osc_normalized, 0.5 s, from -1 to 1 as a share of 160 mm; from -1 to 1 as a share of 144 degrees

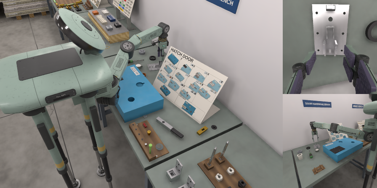R 808 359 98, 0 0 -100, 28 96 0, 54. Base. Camera -23 -908 1042, 34 66 -67, 89 -46 0

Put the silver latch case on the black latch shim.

[0.001, 0.001, -0.082, 0.000, 0.000, -0.002, 0.09, 0.000, 0.000, 0.000]
